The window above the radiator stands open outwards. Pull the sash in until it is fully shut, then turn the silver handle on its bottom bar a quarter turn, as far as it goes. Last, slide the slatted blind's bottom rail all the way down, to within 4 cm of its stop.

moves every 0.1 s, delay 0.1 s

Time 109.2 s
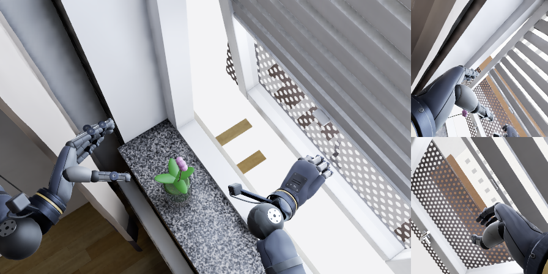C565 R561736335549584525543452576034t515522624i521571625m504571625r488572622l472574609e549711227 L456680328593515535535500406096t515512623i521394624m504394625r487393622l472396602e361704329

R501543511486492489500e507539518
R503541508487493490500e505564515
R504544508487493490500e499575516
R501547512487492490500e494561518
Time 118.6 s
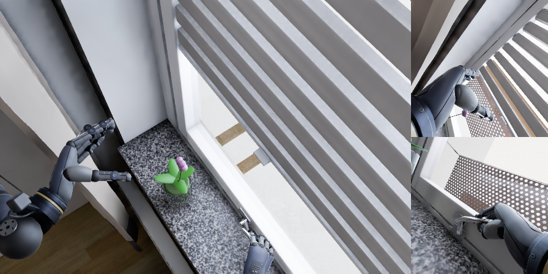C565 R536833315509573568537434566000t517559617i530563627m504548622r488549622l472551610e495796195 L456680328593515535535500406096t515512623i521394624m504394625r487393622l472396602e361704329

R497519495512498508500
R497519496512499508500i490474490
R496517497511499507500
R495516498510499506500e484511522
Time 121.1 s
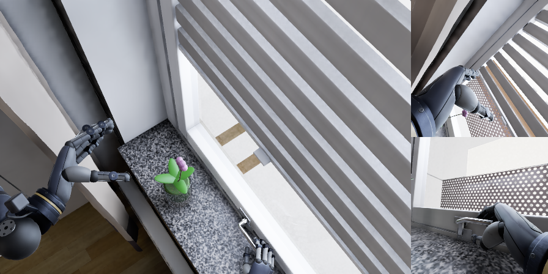C565 R535840312494543590555426539038t515522624i522576625m504573625r489577620l476579608e473808212 L456680328593515535535500406096t515512623i521394624m504394625r487393622l472396602e361704329

R486485483t500499500m500501500r500498501l498500501
R485479487502500498500r500493501l498494502
R487471493504501496500r500492501l499492502e489492483
R489462501505501495500l500492501e496492484
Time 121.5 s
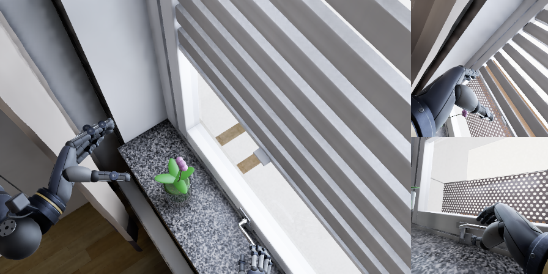C565 R530833306494542590554425538040t515520624i521575625m504574625r487580621l473585608e468805204 L456680328593515535535500406096t515512623i521394624m504394625r487393622l472396602e361704329

R491454508506501494500e499494489
R493450512507501492500e498498497
R494449514508501492500e501500500
R494448515508502492500e504501501
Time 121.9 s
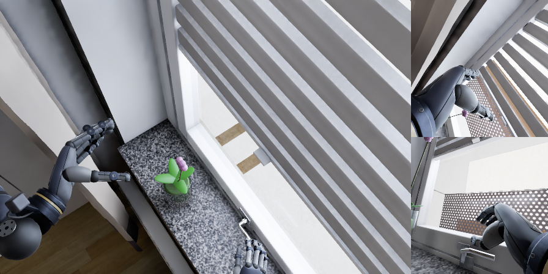C565 R526814309500535594547417531040t515519624i521575625m504574625r487575622l473577609e466802199 L456680328593515535535500406096t515512623i521394624m504394625r487393622l472396602e361704329

R493448515508502492500
R493448514507502492500
R494448514507502492500
R494449515507503492500
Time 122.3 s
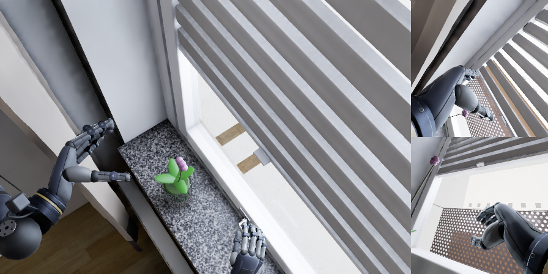C565 R523790315506524597537409520040t515519624i521575625m504574625r487575622l473577609e468803200 L456680328593515535535500406096t515512623i521394624m504394625r487393622l472396602e361704329

R494449515507503492500
R494448515507503492500
R494448514507503491500
R493448514507504491500
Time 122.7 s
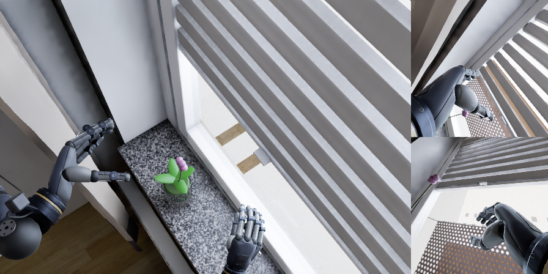C565 R521767322512513598526404509040t515519624i521575625m504574625r487575622l473577609e473806206 L456680328593515535535500406096t515512623i521394624m504394625r487393622l472396602e361704329

R493448515507504492500
R494448515506504492500
R494449515506504492500
R494449514506504492500
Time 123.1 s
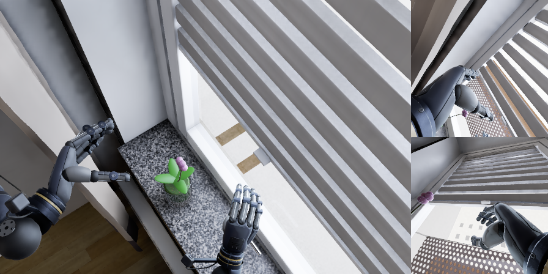C565 R518743329519501598514401499040t515519624i521575625m504575625r487575622l473577609e485808218 L456680328593515535535500406096t515512623i521394624m504394625r487393622l472396602e361704329

R494449514506504492500
R494454513505504493500e538489535
R495461511505504494500e533487530
R496472507504503495500e523490522
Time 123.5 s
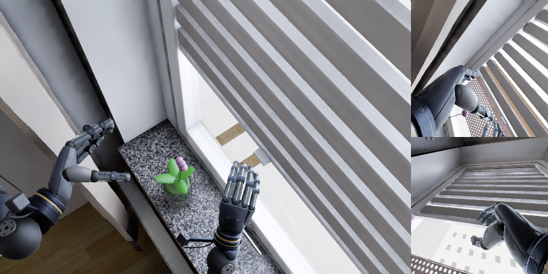C565 R516721335525491597502400490040t515519624i521575625m504575625r487575622l473577609e502806233 L456680328593515535535500406096t515512623i521394624m504394625r487393622l472396602e361704329

R498483504e513494515
R499492502e505497507
Re501499502
hold
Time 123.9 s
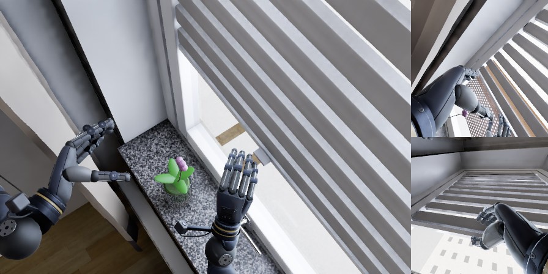C565 R515713337527487595497401487040t515519624i521575625m504575625r487575622l473577609e509802240 L456680328593515535535500406096t515512623i521394624m504394625r487393622l472396602e361704329

hold
R502500501
R504500502
R507499505
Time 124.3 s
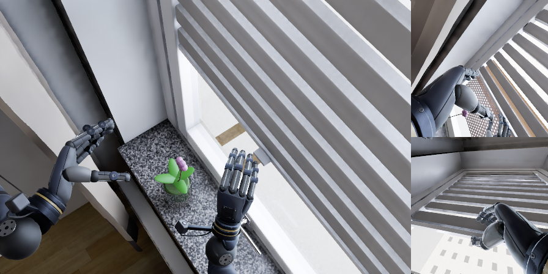C565 R516713337527486595497401487040t515519624i521575625m504575625r487575622l473577609e509802240 L456680328593515535535500406096t515512623i521394624m504394625r487393622l472396602e361704329

R509500507
R510502507500500499500
R510504507
R507509505
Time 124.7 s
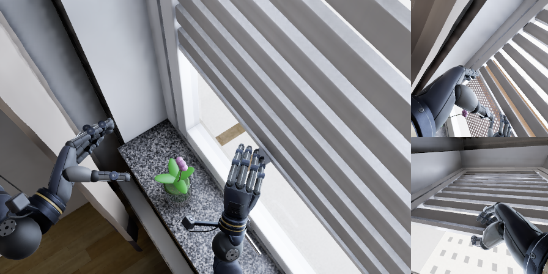C565 R520713340526486595496401487040t515519624i521575625m504575625r487575622l473577609e510802242 L456680328593515535535500406096t515512623i521394624m504394625r487393622l472396602e361704329

R504515502499500501500
R502523500498500501500
R501531500497501501500
R500540500497501501500
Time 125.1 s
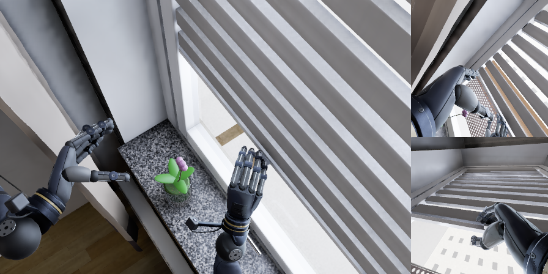C565 R521721341527488596497401489040t515519624i521575625m504575625r487576622l473577609e504805241 L456680328593515535535500406096t515512623i521394624m504394625r487393622l472396602e361704329

R500545499496500501500r501498499
R500547499495500502500m500499500
R501547499495500502500r501497499
R500547499495500502500e462505491
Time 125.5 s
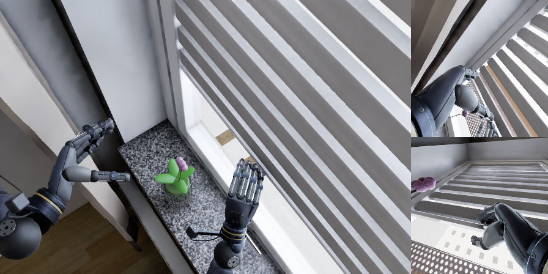C565 R521740341527495596498400495040t515519624i521575625m504575625r488577622l473577609e487810235 L456680328593515535535500406096t515512623i521394624m504394625r487393622l472396602e361704329

R500547499495500502500r500496500l500499501e464503493
R500547499496500501500m499498500e469501493
R500547499496500501500e478500491
R500547499495500502500r500496499e488499487
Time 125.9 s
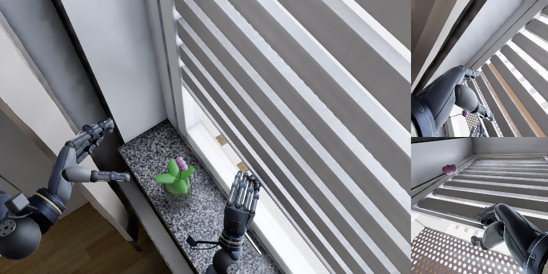C565 R521761340527501596500400501040t515519624i521575625m504575625r488576622l473577610e472812232 L456680328593515535535500406096t515512623i521394624m504394625r487393622l472396602e361704329

R500547499495500502500r500496499l500500499e496498485
R500547499495500502500r500496499e499498486
R500547499495500502500m500499500e500499489
R500547499495500501500e502499490
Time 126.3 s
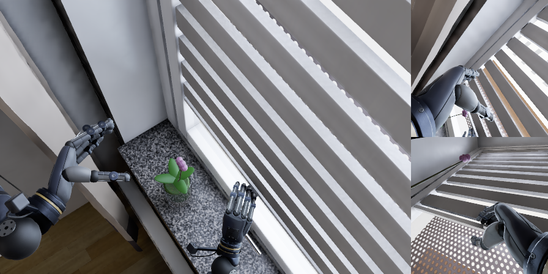C565 R521782340527509596503400509040t515519624i521575625m503574626r487575622l473576609e468811226 L456680328593515535535500406096t515512623i521394624m504394625r487393622l472396602e361704329

R500547499495500501500e503499493
R500545499496500502500m501499499
R500541499496500502500
R500535499496500501500
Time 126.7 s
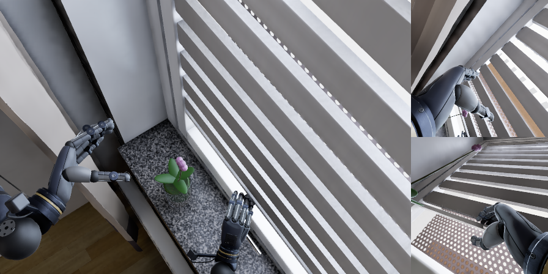C565 R521803340527516595504401515040t515519624i521575625m504574625r487575622l473577609e468811223 L456680328593515535535500406096t515512623i521394624m504394625r487393622l472396602e361704329

R500528499497500501500
R500521499498500501500r500496499
R500514499
R500509500499500501500e505499497
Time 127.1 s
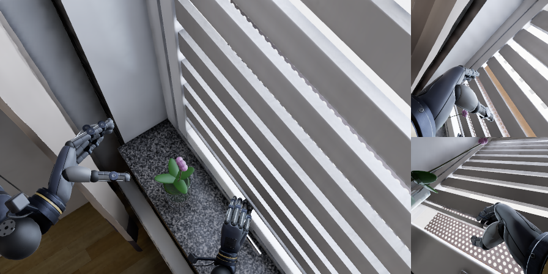C565 R521814339527520594505402519040t515519624i521575625m505574625r487575621l473577609e468811225 L456680328593515535535500406096t515512623i521394624m504394625r487393622l472396602e361704329

R500506500m499499500r500496500e507499496
Rm499500500
hold
hold
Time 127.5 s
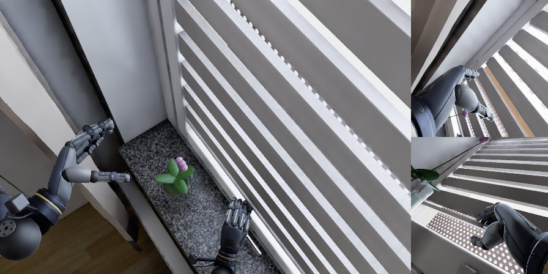C565 R520816339527520594506402520040t515519624i521575625m504575625r487576622l473577609e470811224 L456680328593515535535500406096t515512623i521394624m504394625r487393622l472396602e361704329

R499500499t500495500i500504500m500503500r501500499l500505500
R498498498t500487500i500513500m500512500r501505500l500513500
R495495496t500486500i500514500m500515500r501508500
R491491493m500512500r500513500
R487488489m500505500e494496483
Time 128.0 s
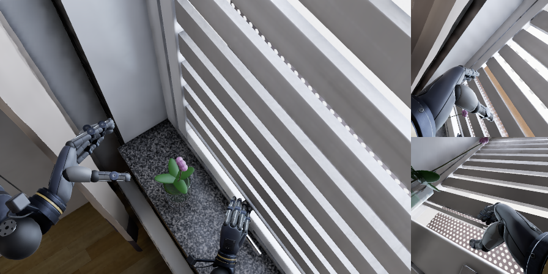C565 R520815339527521594506402520056t515512624i521583625m504582625r488579622l473586609e469811222 L456680328593515535535500406096t515512623i521394624m504394625r487393622l472396602e361704329

R485487484m501500500l500501500e496494476
R483486480m500499500r500501500e497491471
R481486478m500499500l500502500e497489469
R482487479e497489472
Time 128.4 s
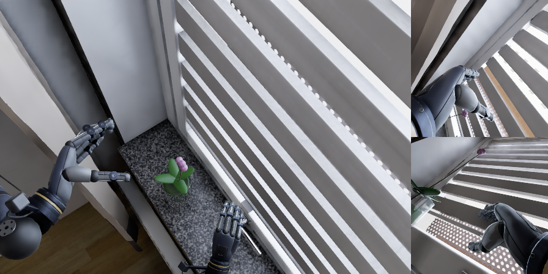C565 R513810332527521594506402520070t515505624i521589625m504590625r488590622l473591609e466808212 L456680328593515535535500406096t515512623i521394624m504394625r487393622l472396602e361704329

R485490483e498491477
R490493488e500493484
R494496493e501495490
R497498497
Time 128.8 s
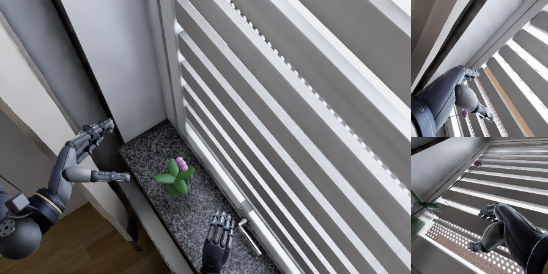C565 R507805324527521594506402520070t515504624i521589625m504590625r488590622l473590609e465804202 L456680328593515535535500406096t515512623i521394624m504394625r487393622l472396602e361704329

hold
hold
hold
hold
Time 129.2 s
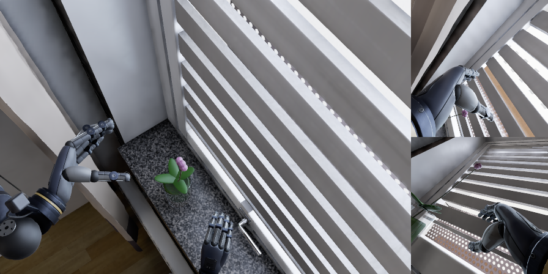C565 R506804323527521594506402520070t515504624i521589625m504590625r488590622l473590609e465803201 L456680328593515535535500406096t515512623i521394624m504394625r487393622l472396602e361704329

hold
hold
hold
hold
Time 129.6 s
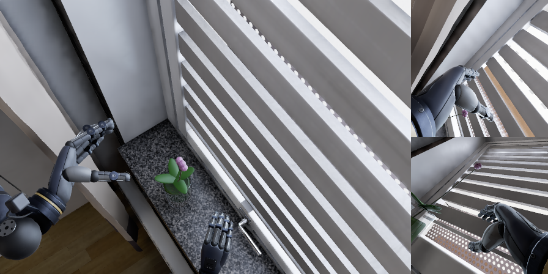C565 R506805323527521594506402520070t515504624i521589625m504590625r488590622l473590609e465803201 L456680328593515535535500406096t515512623i521394624m504394625r487393622l472396602e361704329

hold
hold
hold
hold
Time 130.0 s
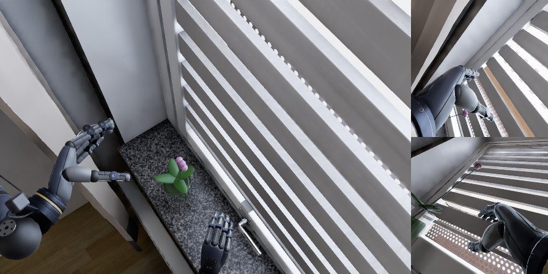C565 R506805323527521594506402520070t515504624i521589625m504590625r488590622l473590609e465803201 L456680328593515535535500406096t515512623i521394624m504394625r487393622l472396602e361704329

done
